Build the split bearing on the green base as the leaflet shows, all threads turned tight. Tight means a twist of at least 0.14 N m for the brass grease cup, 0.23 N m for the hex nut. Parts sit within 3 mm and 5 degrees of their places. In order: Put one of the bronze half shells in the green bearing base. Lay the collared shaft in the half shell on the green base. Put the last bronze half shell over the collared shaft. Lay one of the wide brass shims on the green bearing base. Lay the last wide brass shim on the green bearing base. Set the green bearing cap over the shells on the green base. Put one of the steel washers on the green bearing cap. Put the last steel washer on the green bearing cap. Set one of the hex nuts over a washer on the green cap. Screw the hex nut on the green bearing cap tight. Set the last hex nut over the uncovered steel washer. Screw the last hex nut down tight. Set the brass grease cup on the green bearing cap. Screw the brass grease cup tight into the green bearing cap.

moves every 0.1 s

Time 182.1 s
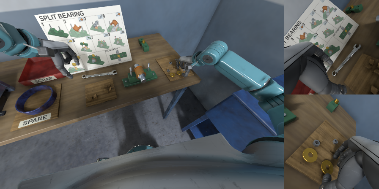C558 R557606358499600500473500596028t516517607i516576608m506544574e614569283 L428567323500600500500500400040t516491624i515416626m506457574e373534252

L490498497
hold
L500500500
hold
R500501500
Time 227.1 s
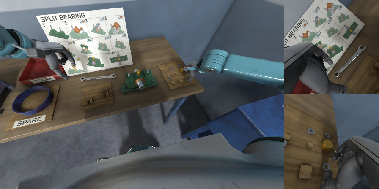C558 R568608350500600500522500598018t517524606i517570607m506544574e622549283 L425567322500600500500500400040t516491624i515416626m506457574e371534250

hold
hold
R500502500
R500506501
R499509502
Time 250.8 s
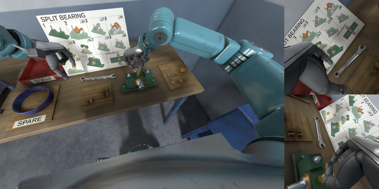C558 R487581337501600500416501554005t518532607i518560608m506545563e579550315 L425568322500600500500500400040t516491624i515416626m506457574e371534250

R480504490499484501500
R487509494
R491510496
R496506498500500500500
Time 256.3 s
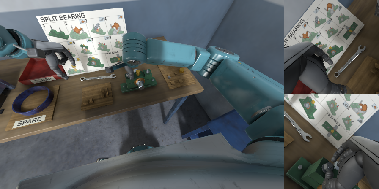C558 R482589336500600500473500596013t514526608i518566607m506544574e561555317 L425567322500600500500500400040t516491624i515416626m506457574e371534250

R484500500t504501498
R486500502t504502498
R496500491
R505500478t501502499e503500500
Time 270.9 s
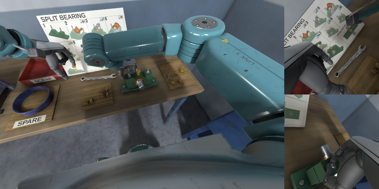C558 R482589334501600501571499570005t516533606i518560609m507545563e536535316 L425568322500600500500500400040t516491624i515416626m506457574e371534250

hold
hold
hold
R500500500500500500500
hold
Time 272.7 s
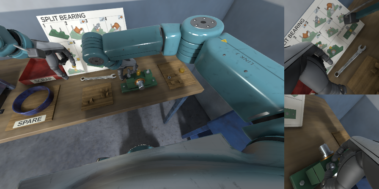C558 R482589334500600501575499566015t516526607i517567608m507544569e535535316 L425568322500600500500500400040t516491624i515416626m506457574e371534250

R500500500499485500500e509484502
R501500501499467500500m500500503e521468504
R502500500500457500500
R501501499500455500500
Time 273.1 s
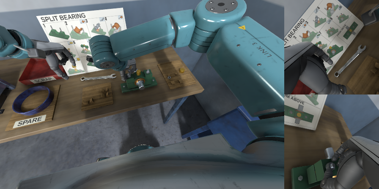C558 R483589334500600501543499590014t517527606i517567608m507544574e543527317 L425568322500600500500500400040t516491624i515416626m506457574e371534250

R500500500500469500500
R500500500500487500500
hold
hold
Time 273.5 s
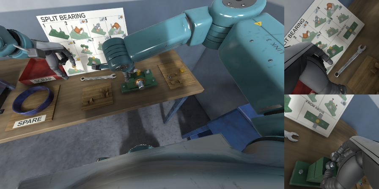C558 R483589334500600501516499599014t517527606i517567608m507544574e550526318 L425568322500600500500500400040t516491624i515416626m506457574e371534250

hold
R500500501500483500500
R499500501500465500500
R500500500500458500500
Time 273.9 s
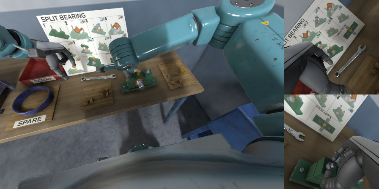C558 R482589334500600501492499600014t517527606i517567608m507544574e556526319 L425568322500600500500500400040t516491624i515416626m506457574e371534250

R500500500500457500500e538500499
R499500500499457500500
R499499500499457500500e531500496
R500499500500457500500
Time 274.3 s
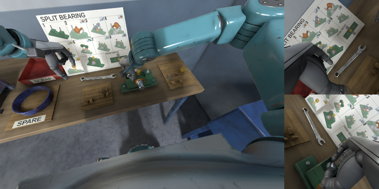C558 R482589334501600500434500575014t517527606i517567608m507544574e570526317 L425567322500600500500500400040t516491624i515416626m506457574e371534250

R500500500500457500500
R500501500500459500500
R499500501500462501500
R499499500500473501500i500499500e502506500
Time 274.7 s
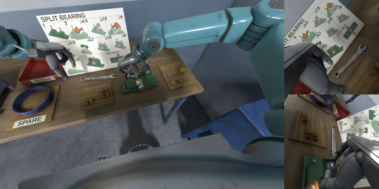C558 R482589334500600500403500525014t517527606i517567608m507544574e575528317 L425568322500600500500500400040t516491624i515416626m506457574e371534250

Rt500501500
Rt501505500i501495500
Ri501495500
Ri501495500
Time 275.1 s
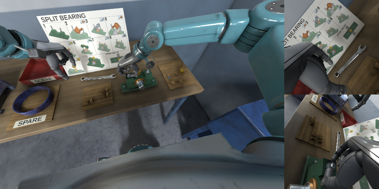C558 R482590334500600500401500515008t518530606i518563608m507544574e575528317 L425568322500600500500500400040t516491624i515416626m506457574e371534250

R500500500t500502500i500495500
Rt500498500i500495500
Rt500501499i500496498
Rt501509495i502491494m500500497
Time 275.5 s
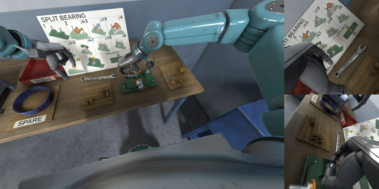C558 R482589334500600500401500515007t518530607i518560609m507544574e575528317 L425568322500600500500500400040t516491624i515416626m506457574e371534250

Rt502516492i503486491
Ri503485490m500500497
Rt502517491i504482489m500500497
Rm500500497
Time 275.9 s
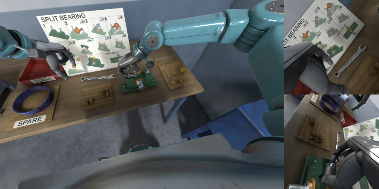C558 R482590334500600500401500515005t519532606i520560608m507544570e575528317 L425568322500600500500500400040t516491624i515416626m506457574e371534250

Ri503482489m500500497
Rm500500497
R501501500500508500500
R501501500500519500500m500500497
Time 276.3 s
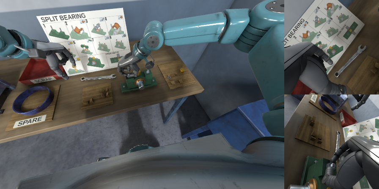C558 R482589334500600500402500519005t517533606i518560608m507544566e575528317 L425568322500600500500500400040t516491624i515416626m506457574e371534250

R501501501500526500500
R501501501500528500500
R501501501500529499500m500501498
R502501502500529499500e488497502
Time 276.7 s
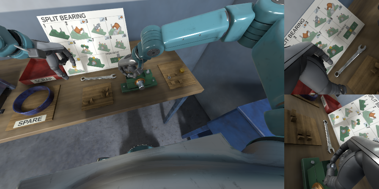C558 R482589334500600500416500555005t514533607i518560609m507544564e573524317 L425568322500600500500500400040t516491624i515416626m506457574e371534250

R502501502500524500500
R502501503500517500500
R503501504500512500500
R503501504500510500500
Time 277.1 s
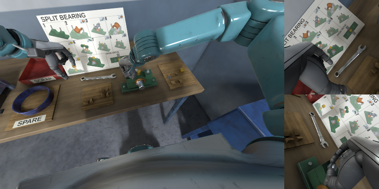C558 R481589333499600500433499574005t513532607i518560609m507545563e570524318 L425567322500600500500500400040t516491624i515416626m506457574e371534250

R504501504500511500500
R504501504500511499500
R504501504500516499500t508518490e491497501
R506500503500523499500e486497501
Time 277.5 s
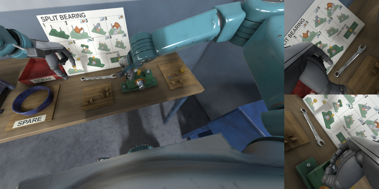C558 R481589333499600500446500584003t519533606i518558608m507545563e567523318 L425567322500600500500500400040t516491624i515416626m506457574e372534250

R506500503500528499500t502516491e481498501
R507500503500529500500e480500501
R508501502500529500500t500512493e478500500
R509501500500529499500t498508497i503485491e479501500
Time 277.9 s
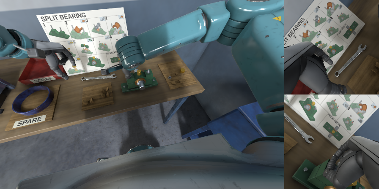C558 R481589334499600500478499598000t521543601i519555606m507545563e557523318 L425568322500600500500500400040t516491624i515416626m506457574e372534250

R509500500500530499500e478502499
R510501499499529499500t499509496i503485491e481504499
R510502499499529499500t499510495i503484490e481504498
R510503498499529499500t500512493i503484490e481507498
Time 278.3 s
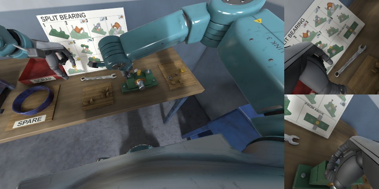C558 R481589335499600501525499597000t520542604i520551606m507545563e547524317 L425568322500600500500500400040t516491624i515416626m506457574e372534250

R510503497499529499500e481506497
R510503496499529499500t500513492
R510503495499529499500e483504496
R510503495499526499500i503486490e487504497
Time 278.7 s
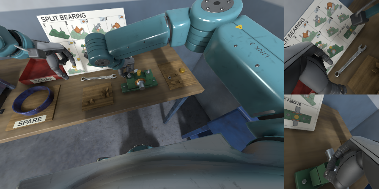C558 R481589335499600501558500582000t520542604i520550606m507545563e537526315 L425568322500600500500500400040t516491624i515416626m506457574e372534250

R510503494499515499500t500514492i503485490e494504499
R510503494i503486490e501503501
R510503494499501499500i503486490e504500501
Rt500514492i503488491m500500499
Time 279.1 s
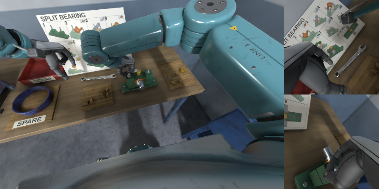C558 R481588335499600501572500570000t520541604i520549607m507545563e535526314 L425568322500600500500500400040t516491624i515416626m506457574e372534249

Rt500509495i502492494m500501497
R502499499500500500500t499505498i501496497
R502499498t498500500i500501500m500501498
Rt498498500i500502500m500500501
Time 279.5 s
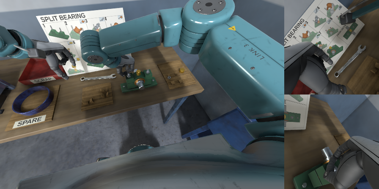C558 R481588336499600502572499569000t520540604i520550607m507546560e533526314 L425568322500600500500500400040t516491624i515416626m506457574e371534250

Ri500502499m500499504
Rm500498506
R500499500500500500500i500501500m500498505
R500500500m500499504
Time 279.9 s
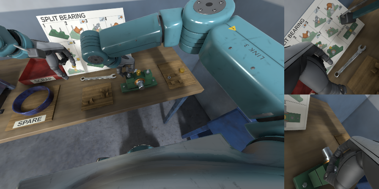C558 R480588336499600502572499569000t518538604i520552607m507544565e533527314 L425568322500600500500500400040t516491624i515416626m506457574e371534250

Ri500499500
Rt500501501
Ri500498500
Rm500500501
Rt499498500i499503500m500500502
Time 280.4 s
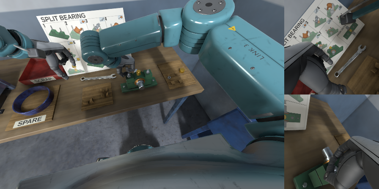C558 R480588336499600502572499569000t518539605i520551607m507544568e533527314 L425568322500600500500500400040t516491624i515416626m506457574e371534250

Rt499492501i498510501m500500505
Rt500489501i498515500m499500506
Rt500490502i498512500m500499504
Rt500494500i499507500m500500502
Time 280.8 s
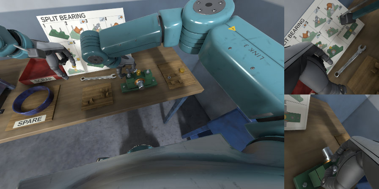C558 R480588336499600502572499569012t517528607i517566608m506543574e533527314 L425568322500600500500500400040t516491624i515416626m506457574e371534250

Rt500498500
hold
R501500499500497500500
R504502496498482500500i500499500
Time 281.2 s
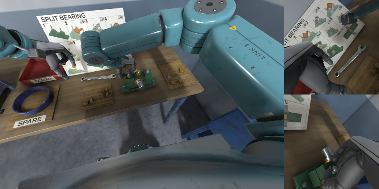C558 R481588335499600502569499573014t518527606i517568608m506544574e534527315 L425568322500600500500500400040t516491624i515416626m506457574e371534250

R507504493497466499500
R506503495499458499500
R502501498500460500500e534490505
R500499500500475500500
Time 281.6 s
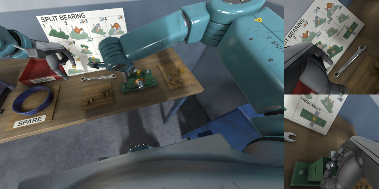C558 R483589334500600500519500598013t518527606i517567608m506544574e547523317 L425568322500600500500500400040t516491624i515416626m506457574e371534250

R500500500499491500500
hold
hold
hold
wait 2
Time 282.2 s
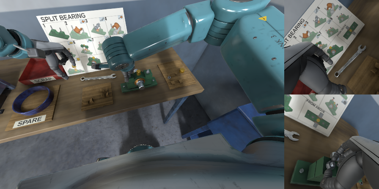C558 R483589334500600499516501599013t518527606i517567608m506544574e549523318 L425568322500600500500500400040t516491624i515416626m506457574e371534250

R501500500
hold
hold
hold
R500500500500480500500
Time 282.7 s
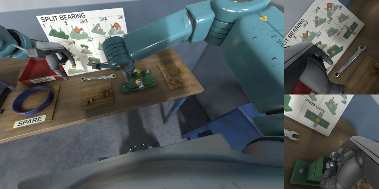C558 R483589334500600499516501599013t518527606i517567608m506544574e549523318 L425568322500600500500500400040t516491624i515416626m506457574e371534250

R500500500500459501500e536496501
R500500500500451501500
R500499500500450501500
R499500500500450501500e538501496
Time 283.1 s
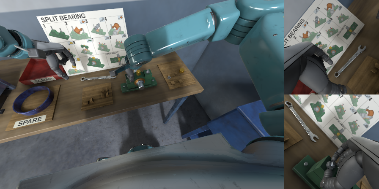C558 R482590334500600499462501592013t518527606i517567608m506544574e565523318 L425568322500600500500500400040t516491624i515416626m506457574e371534250

R499500500500452501500
R500500499500456501500e518495496
R500501500500461501500
R499499502501469501500
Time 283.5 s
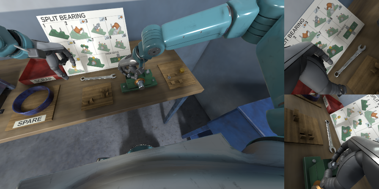C558 R482589333500600499409501542013t518527606i517567608m506544574e574521316 L425568322500600500500500400040t516491624i515416626m506457574e371534250

R499499501500482501500
R500500499t500504500i500496500
Rt500505500i501495500 L500500500
Ri501495500
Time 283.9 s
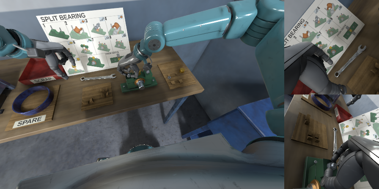C558 R482589333499600499404500527009t518530607i518564608m506544574e575523316 L425567322500600500500500400040t516491624i515416626m506457574e371534250

Rt500503500i501495500
Ri500500499
Rt500502500
Rt500499499i500498499
Rt501505497i502490497m500500498
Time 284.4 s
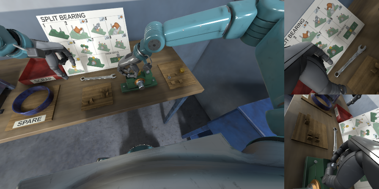C558 R482589333500600499404500528006t517533606i518563608m506544574e575523316 L425567322500600500500500400040t516491624i515416626m506457574e371534250

Rt502512493i503485493m500500497
Rt502515492i503483490m500500497
Rm500500497
Rt501516492i502482490m500500497
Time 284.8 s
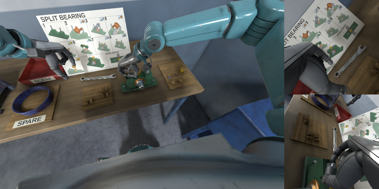C558 R482589334499600499404500528004t518534606i519561608m506544571e575523316 L425567322500600500500500400040t516491624i515416626m506457574e371534250

Ri502482489m500500497
Rm500500497
Rm500500497
R501501500500503500500
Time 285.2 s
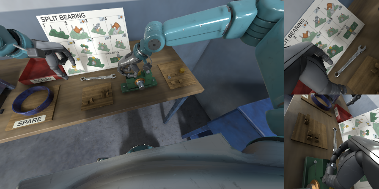C558 R482589334499600499404500528004t518534606i519561609m507544567e575523316 L425567322500600500500500400040t516491624i515416626m506457574e371534250

R501501499500513499500m500500497
R501501499500522499500
R501501500500526500500e494489499
R502501501500527500500t504515491m500501499
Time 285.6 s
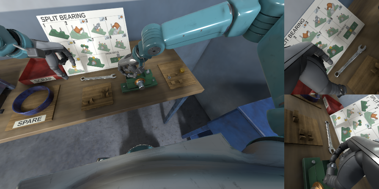C558 R482589333500600499412500548004t515534606i520561609m507544564e573519316 L425567322500600500500500400040t516491624i515416626m506457574e371534250

R502501501500527500500
R502501502500527500500
R503501503500527499500
R504501503500528499500
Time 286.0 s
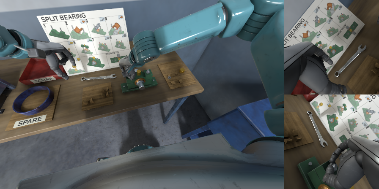C558 R482589333499600499439501580002t519536605i520560608m507545563e568520317 L425568322500600500500500400040t516491624i515416626m506457574e372534250

R506500503501528499500e481497501
R506500503501528499500e480497501
R507500503500528500500e480498500
R508500503500528500500e482500500
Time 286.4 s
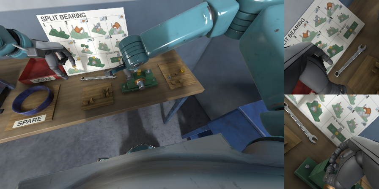C558 R481589333499600499474501597001t517536605i520559608m507545563e559518317 L425567322500600500500500400040t516491624i515416626m506457574e372534250

R509500503500528499500e479500499
R510500502500528499500t501512494i502483490e481501499
R510499501500528499500e481500498
R511500500500528499500i502485491
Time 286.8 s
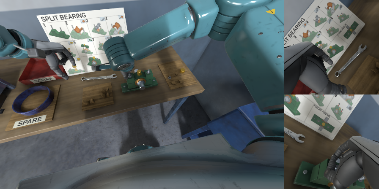C558 R481589334499600499512501599000t520544602i519554607m507545563e549519316 L425568322500600500500500400040t516491624i515416626m506457574e372534250

R512500499500528499500t500509496i503484490
R512500498500528499500t500510495
R512502497500528499500t500512493
R512502496500528499500i503486491
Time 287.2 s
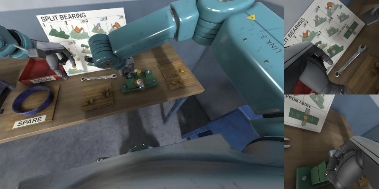C558 R481589334499600500549501587000t519542603i520551606m507545563e540522315 L425568322500600500500500400040t516491624i515416626m506457574e372534249

R513502495499528499500t501513493m500500499
R513502494499525499500e490506498
R513502493500515499500t501515492i503487491e496501499
hold
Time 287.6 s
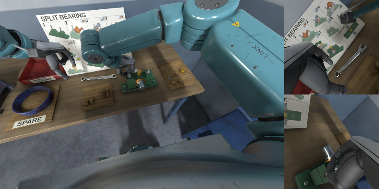C558 R481589335499600500574501568000t519541604i520549606m507545562e534524313 L426568322500600500500500400040t516491624i515416626m506457574e372534249

hold
R503499498500500500500
Rt501515491
Rt501514491i503488490
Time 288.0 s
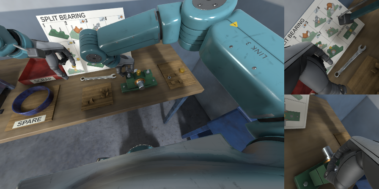C558 R480588335499600501574501567000t519541604i520549607m507545562e532524313 L425568322500600500500500400040t516491624i515416626m506457574e371534250

Rt501513491i503489490
Ri503490490
R501499499t501510492i503491492m500501499
Rt500506495i501495495m500501498
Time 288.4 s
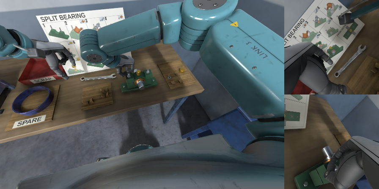C558 R480588335499600500574501567000t519542604i520550606m507545562e532524313 L425568322500600500500500400040t516491624i515416626m506457574e372534250

Rt499501498i501499498m500501497
Rt499496501i500503501
Rt499495502i499504502m500500501
Rm500499505
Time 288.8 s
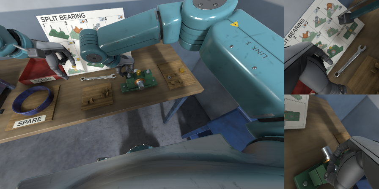C558 R480588335499600500574501567000t518538604i520553607m507546560e532524314 L425568322500600500500500400040t516491624i515416626m506457574e371534250

Rt500499501i500501501m500498506
Rt500501500i500499500m500499505
Rt500500501i499500500m500499504
Rt500495502i499507501m500499505
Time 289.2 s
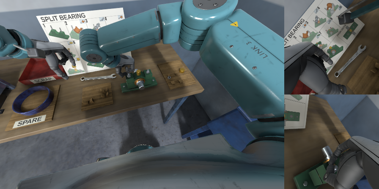C558 R480588335499600500574501567000t518537605i520554608m507544566e532524314 L425568322500600500500500400040t516491624i515416626m506457574e371534250

Rt499489503i498513501m500500507
Rt499490501i497513500m500500506
hold
Rt500498499i499503499
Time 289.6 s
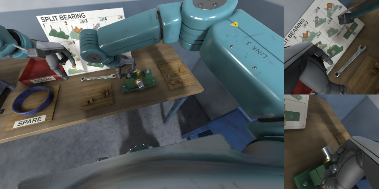C558 R480588335499600500574501567014t517527607i517568608m507543574e532524314 L425568322500600500500500400040t516491624i515416626m506457574e371534250

hold
R500500500500499500500i500499500
R504502497500487500500e514502505
R509503494500469499500t500501500i500499500e530498509
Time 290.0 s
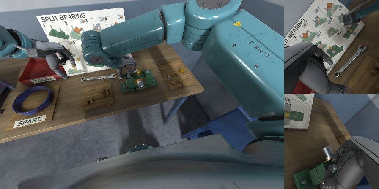C558 R481589334499600500564501577014t517526606i517567608m507543574e534524314 L425568322500600500500500400040t516491624i515416626m506457574e371534250

R509503494500458499500e538494509
R504501497500456500500e538495507
R500500499500469500500
R500500500500487500500
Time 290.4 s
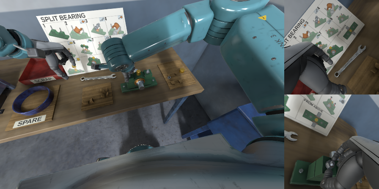C558 R483589333500600500517500599013t517527606i517567608m507543574e548522317 L425568322500600500500500400040t516491624i515416626m506457574e371534250

R500500501500497500500
hold
R500500500
hold
hold
